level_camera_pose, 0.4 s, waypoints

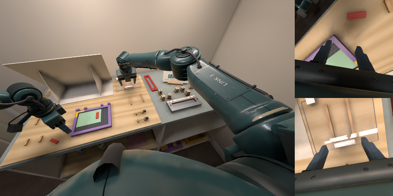R -133 407 549, -9 93 35, 96 -1 28, 80. L -384 420 225, 0 100 0, -80 0 60, 57. Base. Camera 1342, 0 71 70, 100 0 0
R467602387491593535596499528080 L404605306500600500420500560057 B500500500

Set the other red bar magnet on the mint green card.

R467602387490593536596499528080 L391607295500600500406500533057
